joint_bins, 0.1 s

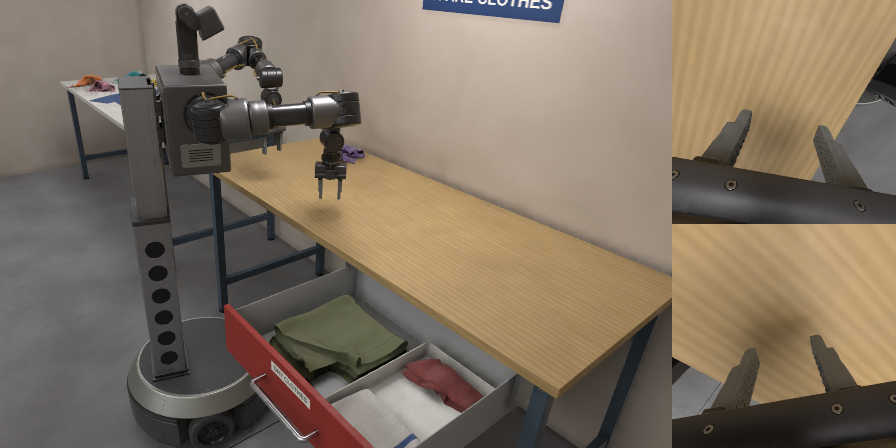R joints 95 10 -111 98 -70 3 -71, 498 -83 249, 0 0 -100, 92 -38 0, 55. L joints 109 44 -115 138 -73 1 116, 379 282 317, 0 0 -100, -91 -42 0, 66. Torso joints 767. Base. Camera -119 -1673 968, 34 83 -44, 93 -36 4

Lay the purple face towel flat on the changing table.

128 128 128 128 128 128 128 127 128 128 128 128 128 128 128 153 128 128 128 140
